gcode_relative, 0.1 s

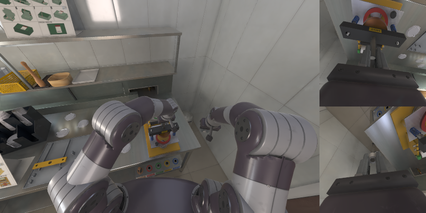R 406 -282 310, 29 -8 -95, 20 98 -2, 21. L 446 -25 330, 33 8 -94, -25 97 -1, 18. Base. Camera 24 0 879, 72 0 -69, 0 -100 0

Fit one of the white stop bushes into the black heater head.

T1 G91 G1 X0.0 Y0.0 Z0.0 A0.0 B0.0 C0.0 S0.0
T2 G91 G1 X0.5 Y0.2 Z-10.3 A0.0 B0.0 C0.0 S0.4
